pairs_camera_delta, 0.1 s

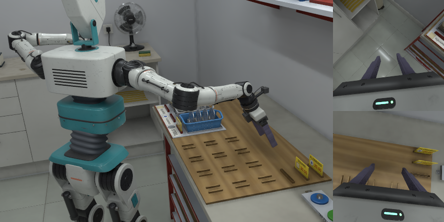R 423 113 1621, 49 76 43, 22 36 -90, 102. L -397 -200 2202, 25 68 69, 90 11 -43, 60. Base. Camera 1665, -7 -92 -38

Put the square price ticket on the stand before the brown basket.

R: position x=+29 y=+25 z=-51 rotation rx=-0.3 ry=+0.3 rz=-0.6 | L: position x=+0 y=+0 z=+0 | base forward=+0 left=+0 turn_left=+0.0
